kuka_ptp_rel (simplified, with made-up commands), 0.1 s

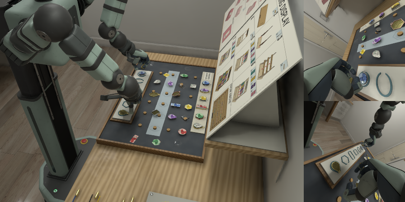R joints 131 24 9 113 -14 -28 -102, 412 -140 82, 1 0 -100, -14 99 0, 21, tips 14 16 91, 14 63 92, 5 36 62, -9 34 55. L joints 125 -11 44 134 67 3 91, 360 141 62, -1 1 -100, -64 -77 0, 2, tips 15 -29 90, 15 -50 91, 5 -36 59, -8 -34 53. Torso joints 763. Base. Camera 705 -895 805, -21 73 -65, 97 26 -3

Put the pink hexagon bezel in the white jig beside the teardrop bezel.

R: GRIP(20.0)
L: PTP_REL {A1 0.18, A2 0.13, A3 0.07, A4 0.13, A5 0.00, A6 -0.08, A7 -0.06}
L: GRIP(7.7)
L: SET_middle({middle_x 0.0, middle_y 0.6, middle_z 2.2})
